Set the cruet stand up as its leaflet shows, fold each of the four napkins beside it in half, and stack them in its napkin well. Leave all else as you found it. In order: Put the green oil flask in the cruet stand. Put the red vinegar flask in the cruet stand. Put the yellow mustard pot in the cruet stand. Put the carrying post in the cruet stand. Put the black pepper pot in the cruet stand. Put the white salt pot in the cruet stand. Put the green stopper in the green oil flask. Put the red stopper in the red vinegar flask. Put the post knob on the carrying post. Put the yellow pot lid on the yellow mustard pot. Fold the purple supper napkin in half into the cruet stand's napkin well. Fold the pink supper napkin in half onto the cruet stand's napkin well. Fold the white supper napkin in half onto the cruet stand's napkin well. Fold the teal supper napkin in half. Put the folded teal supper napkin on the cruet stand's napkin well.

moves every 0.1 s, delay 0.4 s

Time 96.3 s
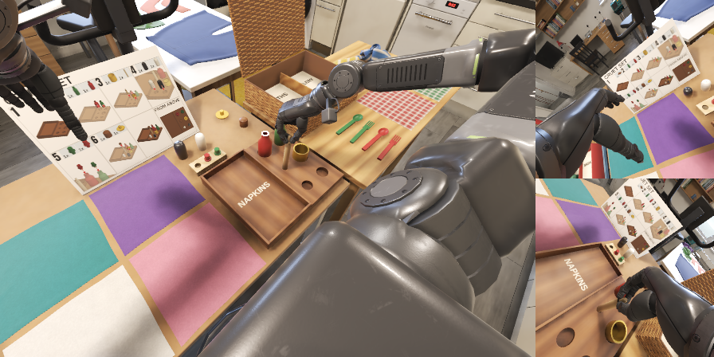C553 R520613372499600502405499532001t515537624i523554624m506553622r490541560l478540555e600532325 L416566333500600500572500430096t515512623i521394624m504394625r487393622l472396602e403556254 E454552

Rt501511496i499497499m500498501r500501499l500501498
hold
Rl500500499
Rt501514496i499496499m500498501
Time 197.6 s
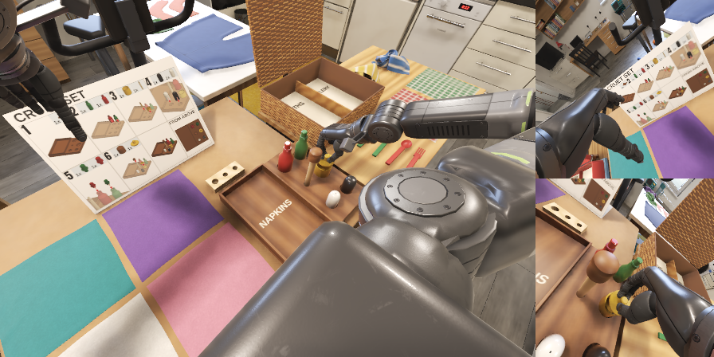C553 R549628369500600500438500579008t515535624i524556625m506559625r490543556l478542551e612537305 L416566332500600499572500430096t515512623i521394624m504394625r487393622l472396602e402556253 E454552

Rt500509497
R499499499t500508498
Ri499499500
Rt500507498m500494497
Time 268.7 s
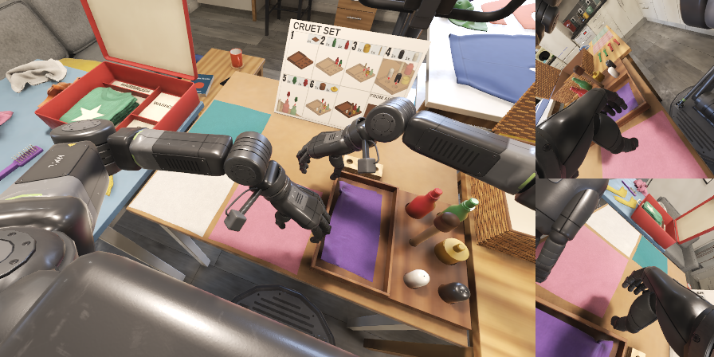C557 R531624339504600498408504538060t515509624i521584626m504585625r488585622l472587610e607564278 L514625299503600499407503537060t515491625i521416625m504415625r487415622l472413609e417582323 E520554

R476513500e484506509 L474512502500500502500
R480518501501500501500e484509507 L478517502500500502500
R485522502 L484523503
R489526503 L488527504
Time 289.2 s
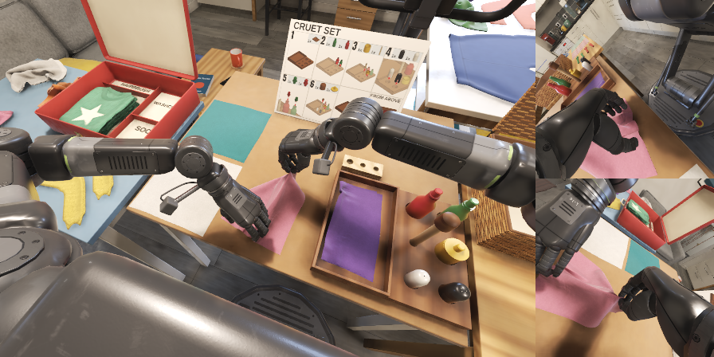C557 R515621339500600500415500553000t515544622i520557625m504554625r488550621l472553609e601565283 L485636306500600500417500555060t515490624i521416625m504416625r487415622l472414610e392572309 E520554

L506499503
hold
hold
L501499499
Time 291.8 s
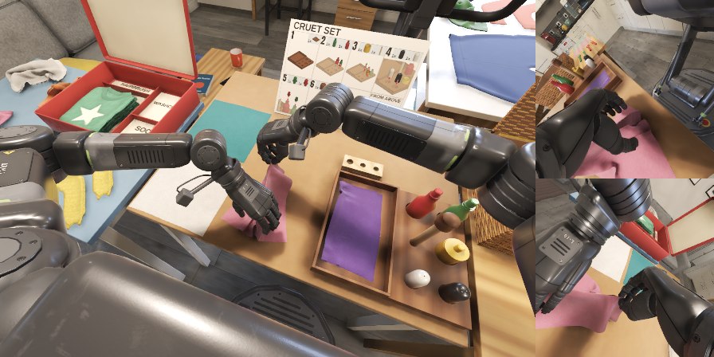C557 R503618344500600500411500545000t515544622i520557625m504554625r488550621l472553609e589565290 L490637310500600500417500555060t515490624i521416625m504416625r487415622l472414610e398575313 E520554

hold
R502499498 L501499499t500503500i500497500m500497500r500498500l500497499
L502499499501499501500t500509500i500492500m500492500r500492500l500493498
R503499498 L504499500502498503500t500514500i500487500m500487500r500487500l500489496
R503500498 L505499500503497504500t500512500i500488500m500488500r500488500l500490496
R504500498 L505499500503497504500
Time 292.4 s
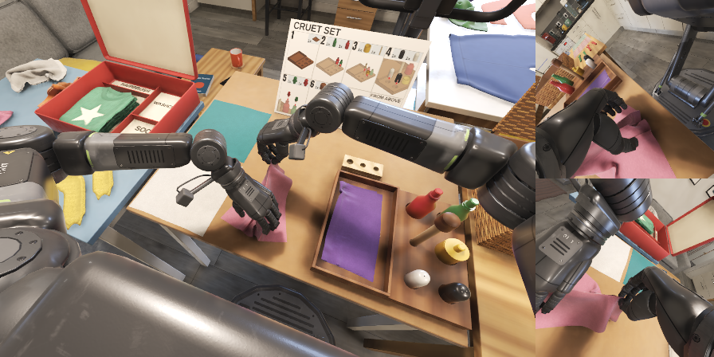C557 R503618344500600500411500545000t515544622i520557625m504554625r488550621l472553609e589565290 L490637310500600500417500555060t515490624i521416625m504416625r487415622l472414610e398575313 E520554

R504500498500501500500 L505500500503496505500
R504500498 L506500501503496505500
R504500498 L506500501503496505500
R504500498 L506500501502497504500
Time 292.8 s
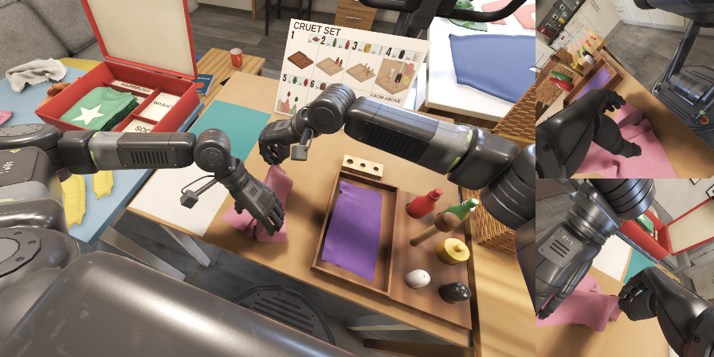C557 R504619344500600500411500545000t515544622i520557625m504554625r488550621l472553609e589565289 L491637310496600503415495553087t515504624i521402625m504402625r487402622l472402606e399575314 E520554

R504500498 L506501500502497504500
R504500497500501500500 L505503500503496505500
R504500497 L504504500503496505500
R504500498 L503504499503497504500
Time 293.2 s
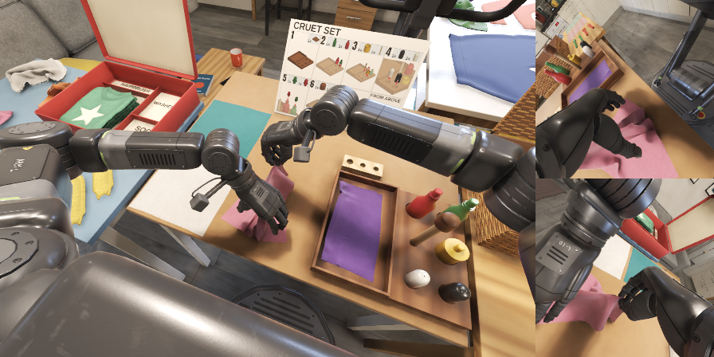C557 R505619344500600500411500546000t515544622i520557625m504554625r488550621l472553609e591566289 L493637311488599506413487547090t515505624i521401625m504401625r487401622l472401605e403577317 E520554

R504501498500501500500e503497499 L502505499502498503500
R504501498 L501508499501498503500
R503500498 L501509499501498503500
R503500499 L501508499
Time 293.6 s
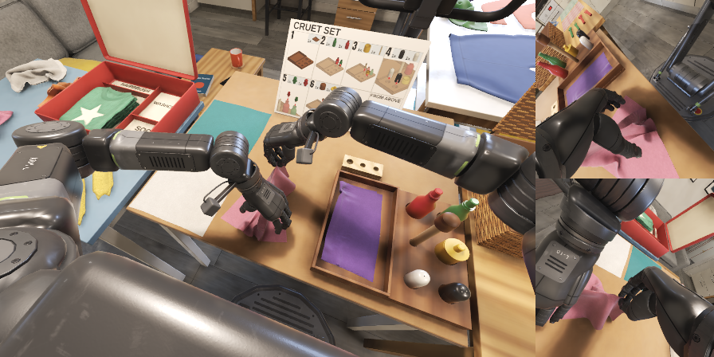C557 R507620343500600500412500547000t515544622i520557625m504554625r488550621l472553609e592566288 L495639312482598509412480542090t515505624i521401625m504401625r487401622l472401605e407578319 E520554

L501506499501499501500
R502499499
L500500498
hold
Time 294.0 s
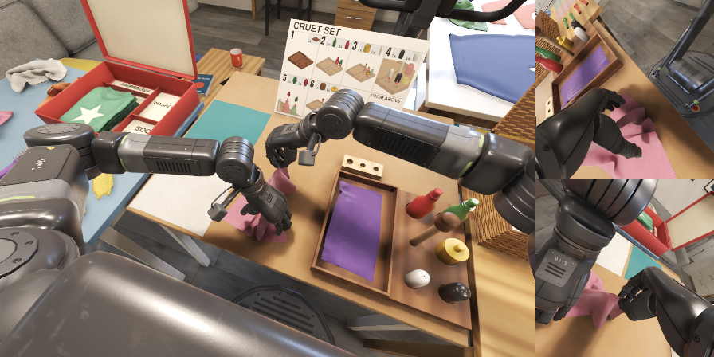C557 R508620343500600500412500547000t515544622i520557625m504554625r488550621l472553609e593565288 L495642312477597510412475539090t515505624i521401625m504401625r487401622l472401605e409580319 E520554

hold
hold
L501501499
L500503499
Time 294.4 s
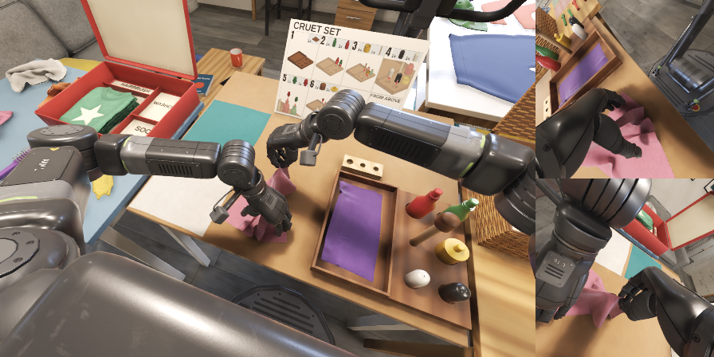C557 R509620343500600500412500547000t515544622i520557625m504554625r488550621l472553609e593565287 L495644312477597510411474539090t515505624i521401625m504401625r487401622l472401605e410581319 E520554

L500503499
L500502500
L500502500
L500501499
L501501498m500499501
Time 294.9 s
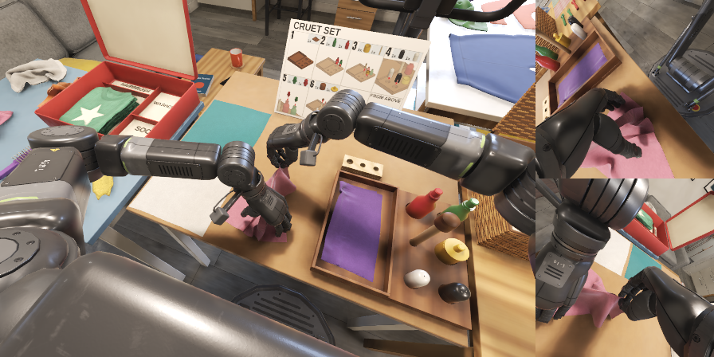C557 R509620343500600500412500547000t515544622i520557625m504554625r488550621l472553609e593565287 L495645312477597510411475539090t515505624i521401625m504401625r487401622l472401605e410581319 E520554

L502501497
L504501495m500498501
L505501494
L506501492m500495500
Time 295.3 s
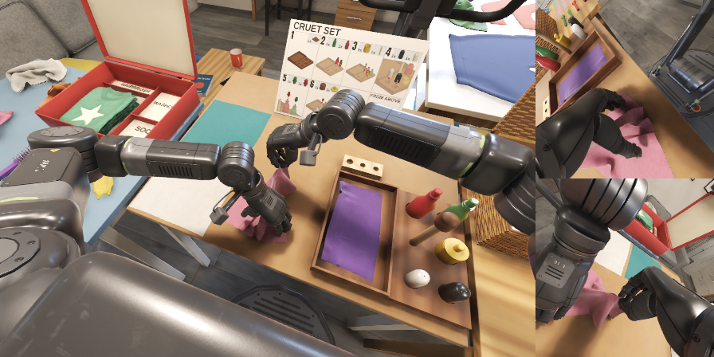C557 R509620343500600500412500547000t515544622i520557625m504554625r488550621l472553609e593565288 L495645312477597510411475539089t515505624i521401625m504401625r487401622l472401605e409581319 E520554

L507502491m500493500
L508502490i501497500m500492500
L508502490i501495499m500491499
L507502491m501490499
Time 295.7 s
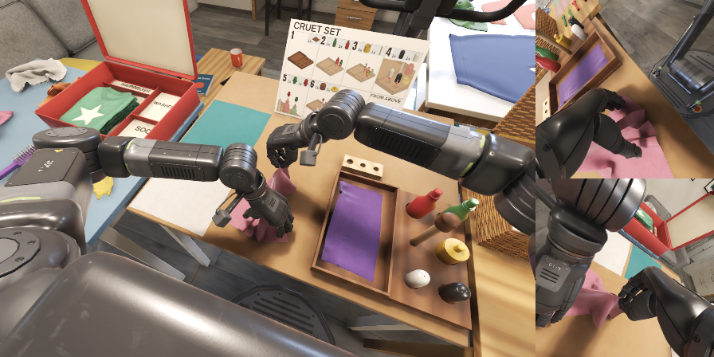C557 R509621343500600500412500547000t515544622i520557625m504554625r488550621l472553609e593565287 L497645311477597511411475538086t515505624i520403626m504405626r487401622l472401605e411582319 E520554

L507503492i502493498m501490499
L505502493i502492499m501490500
hold
Li501493498m501490499
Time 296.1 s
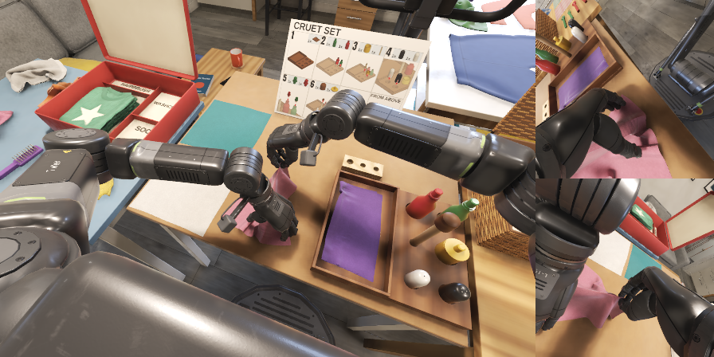C557 R509620343500600500412500547000t515544622i520557625m504554625r488550621l472553609e594565287 L499645308477597511411475538086t515505624i520405626m503404625r487401622l472401605e413584320 E520554

Lm501490499
hold
Li500496498m501489499
Li500496497
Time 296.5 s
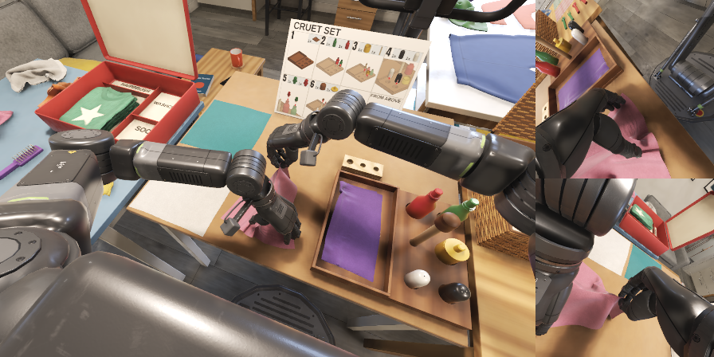C557 R509620343500600500412500547000t515544622i520557625m504554625r488550621l472553609e594565287 L501645307478597511411475538090t515505624i522399626m504403625r487401622l472401605e415585320 E520554

hold
Li500499496
Li500501499
Li500503502m501489500
Li500503503
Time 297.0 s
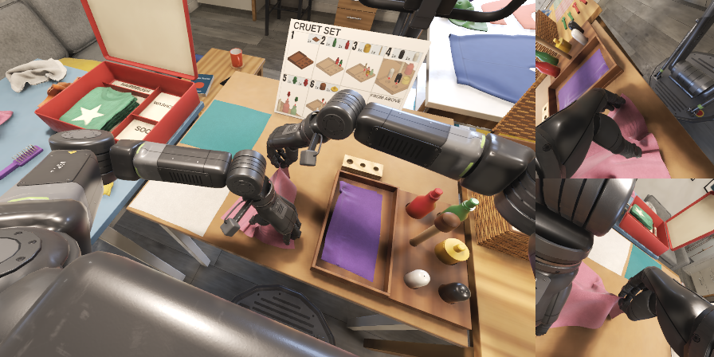C557 R509620343500600500412500547000t515544622i520557625m504554625r488550621l472553609e593565287 L501645307478597511411475538090t515505624i521398626m504402625r487401622l472401605e415585320 E520554

hold
L500503498m501488499
L501499499500500500500
L500499498500500501500
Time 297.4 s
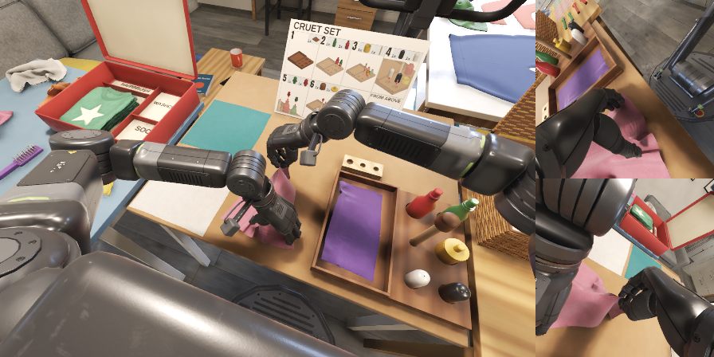C557 R509620343500600500412500547000t515544622i520557625m504554625r488550621l472553609e593565287 L501645307478597511411475538091t515505624i522398623m504402625r487401622l472401605e415585320 E520554

L500498498500501502500t500496500i500504500m500502500r500503500l500498499
L500496498t500490500i500509500m500511500r500509500l500503501
L499493499499501501500t500488500i500512500m500512500r500511500l500505502
L499491500t500489500i500511500m500512500r500511500l500504502
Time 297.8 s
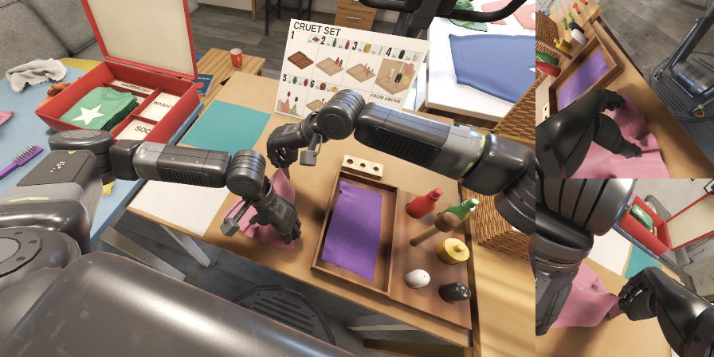C557 R509620343500600500412500547000t515544622i520557625m504554625r488550621l472553609e593565287 L501644307478597510411476538091t515505624i521400625m504399625r487401622l472401605e414584320 E520554

L498491500t500489500i500511500m500512500r500511500l501506503
L497491500499500499500t500488500i500512500m500512500r500511500l501510503
L496491500499500497500t500489500i500512500m500512500r500512500l500515502
L495492501499499496500t500491500i500512500m500512500r500512500l500514501
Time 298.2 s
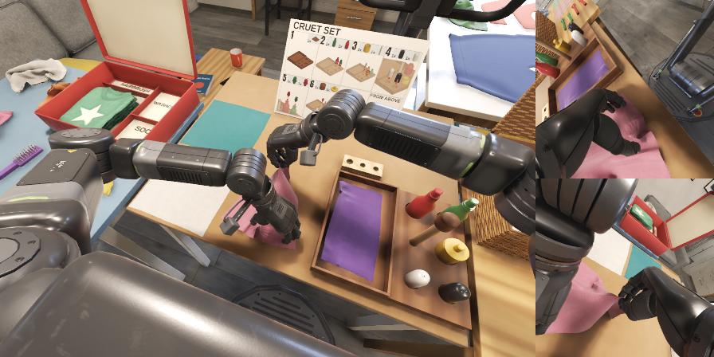C557 R509620343500600500412500547000t515544622i520557625m504554625r488550621l472553609e593565287 L500643306477597510411475539075t515497625i521409626m504404625r487408622l472403606e415584321 E520554

L494494501498499497500t500491500i500506500m500512500r500505500l500511500
L495494501498500497500t500493500i500506500m500511500r500506500l500511500
L495494500499500497500t501497499i500504499m499500500
L494494500499499496500t500501500i500501500m500501500r500501500l500501500
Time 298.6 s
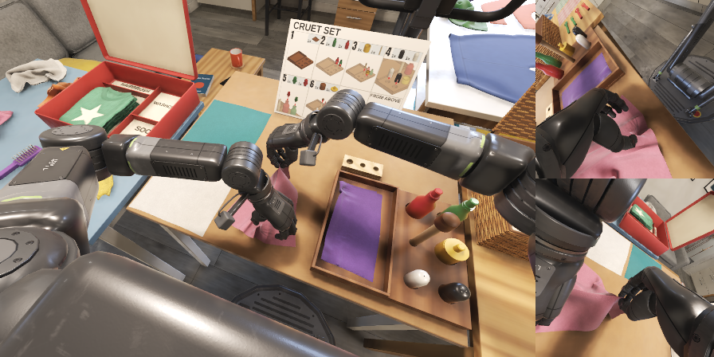C557 R508620343500600500412500547000t515544622i520557625m504554625r488550621l472553609e593565287 L499640307479597509411477540048t515483625i521424626m504418625r487422622l473414609e412582320 E520554

L494495501499499496500t500499500i500501500m500501500r500502500l500501500
L494496501499500497500t501491498i499504499m500505499
L494496501498500497500t500499500i500501500m500501500l500501500
L494497501498499497500t500498500i500501500m500501500l500501500
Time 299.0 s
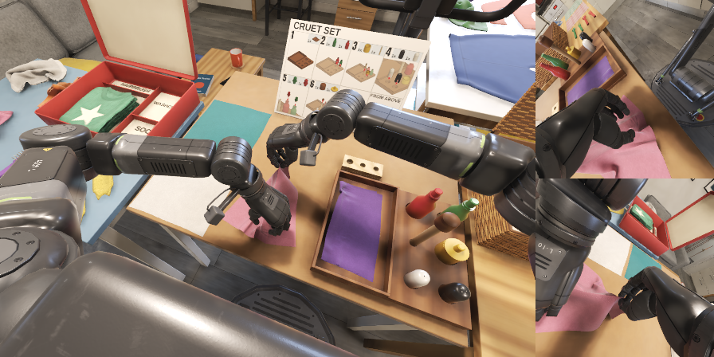C557 R509620343500600500412500547000t515544622i520557625m504554625r488550621l472553609e593565287 L497637308484598507410482540029t515475624i521432625m504430625r487431622l472429609e407580318 E520554

L494498501499499497500t499503501i500498501
L493499501499499497500m500501500
L493499501499499496500i500499500
L494499501499499497500t500501500
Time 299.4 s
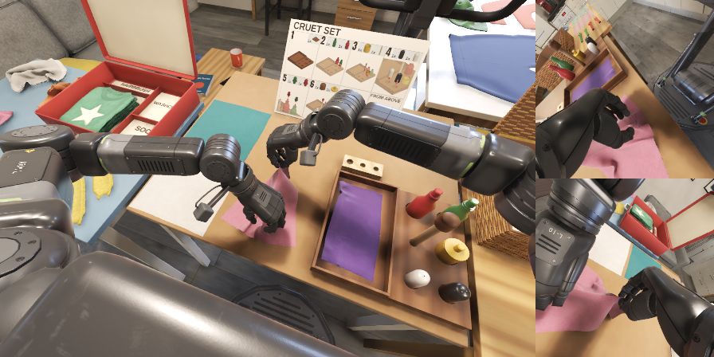C557 R509620343500600500412500547000t515544622i520557625m504554625r488550621l472553609e593565287 L494636308489599504409488539022t516470623i521435625m504432625r487432622l472429609e402578316 E520554

L495500500498500497500
L496500500499500498500
L497500500
L499499500500500499500
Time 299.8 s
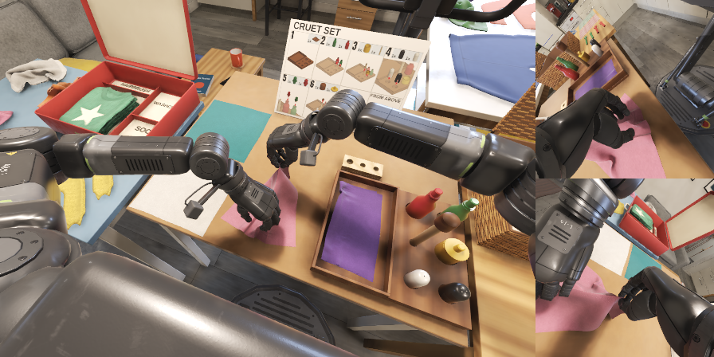C557 R509620343500600500412500547000t515544622i520557625m504554625r488550621l472553609e593565287 L491636309494600502408493538025t515473624i521433626m504432625r487433622l472430609e397576312 E520554

hold
hold
R500500499 L500501499
R500501499 L500503499
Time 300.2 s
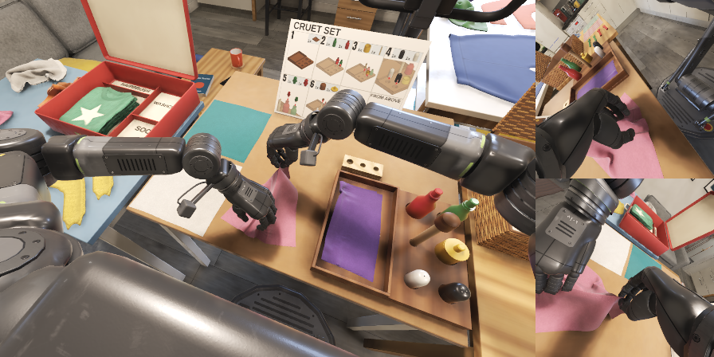C557 R509620343500600500412500547000t515544622i520557625m504554625r488550621l472553609e593565287 L490636310497600501407497538026t515474624i521433625m504432625r487433622l472430609e395574310 E520554

R500503498 L501505499
R500504499 L501506498
R500504499 L501508498
R500504499501499500500 L500509499500499500500
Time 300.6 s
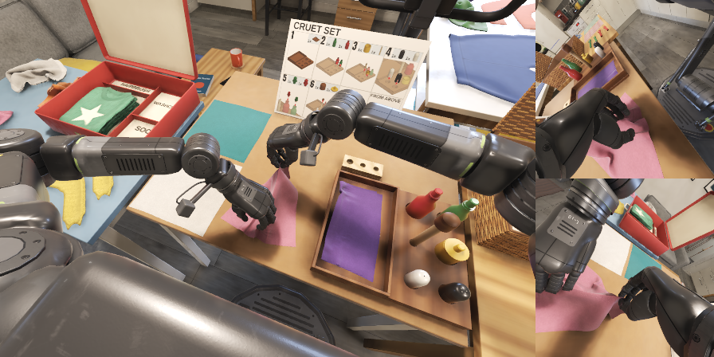C557 R509621343500600500412500547000t515544622i520557625m504554625r488550621l472553609e593565287 L490636310498600501407498538026t515474624i521433625m504432625r487433622l472430609e394574310 E520554

R500505499 L500509499
R500505499500499500500 L500509499
R500505498 L501509499
R500505498500499500500 L501509499
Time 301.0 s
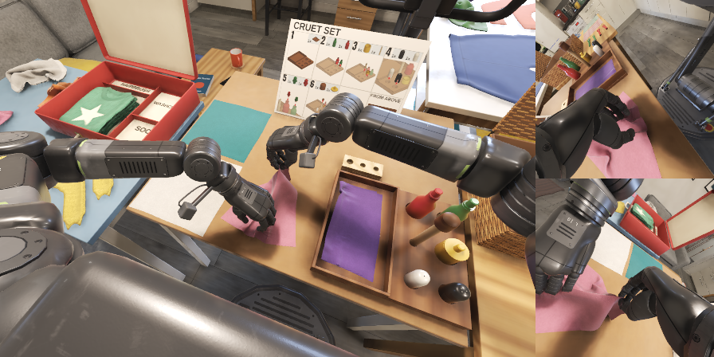C557 R508622343500600500412500547000t515544622i520557625m504554625r488550621l472553609e593567287 L490639310498600500407498538026t515474624i521433625m504432625r487433622l472430609e395576310 E520554

R500505499 L501508499
R500504499 L501507499
R501503499500499500500 L500505499
R501502499 L500504499
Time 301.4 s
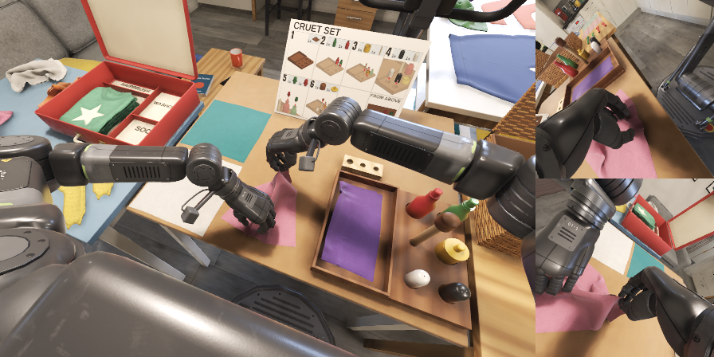C557 R508625343500600500411500546000t515544622i520557625m504554625r488550621l472553609e593568287 L490643310498600500407498537026t515474624i521433625m504432625r487433622l472430609e395577310 E520554

hold
hold
hold
hold
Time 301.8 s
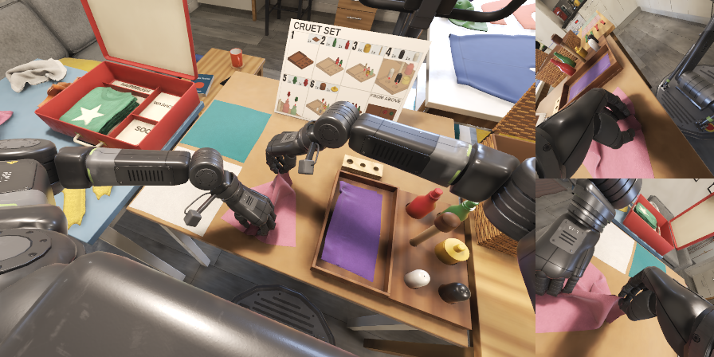C557 R508627343500600500411500545000t515544622i520557625m504554625r488550621l472553609e592569287 L490647310498600500407498537027t515474624i521433625m504432625r487433622l472430609e396579309 E520554

L501500499
R500499499 L501500498501500502500
L501501498502500503500
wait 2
L498501500m500500501
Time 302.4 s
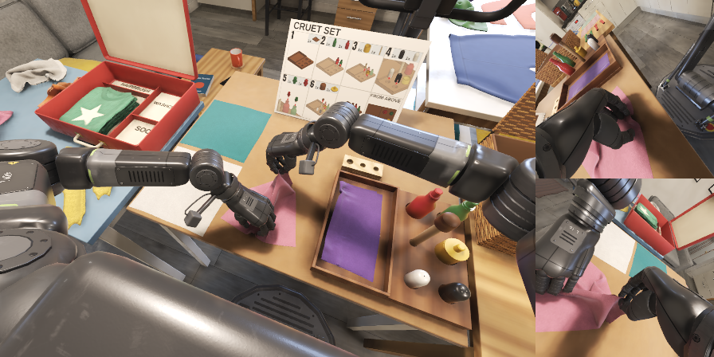C557 R508627343500600500411500545000t515544622i520557625m504554625r488550621l472553609e592570287 L490647310498600500407498537027t515474624i521433625m504432625r487433622l472430609e396579309 E520554

L497501501i500498501
L495501501
L494501501
L494501502
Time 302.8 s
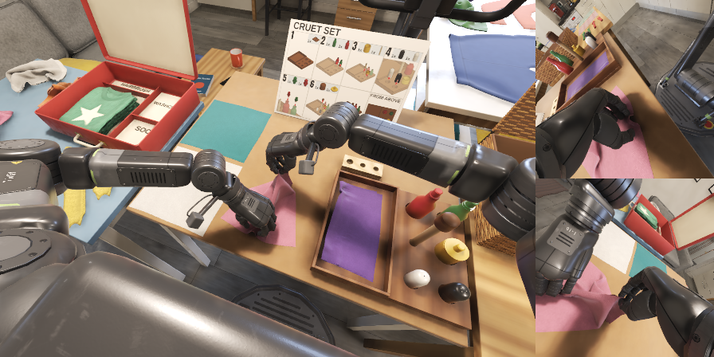C557 R508628343500600500411500545000t515544622i520557625m504554625r488550621l472553609e592570287 L490648310495600502407495537026t515474624i521434625m504433625r487433622l472430609e397580310 E520554

L494501502i500503499
L493501502i500505499
L493501502i500506498
L494501501i500506498
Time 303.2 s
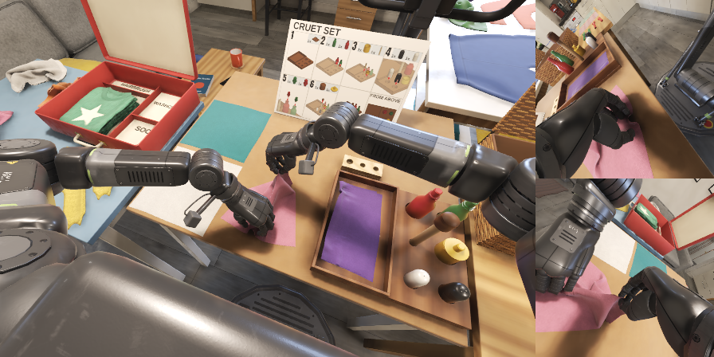C557 R508628343500600500411500545000t515544622i520557625m504554625r488550621l472553609e592570287 L488647310496600502407495537028t515474624i521429626m504432626r487433622l472430609e395579309 E520554

Lm500501499
L498501500i500500501
Li500498501
hold
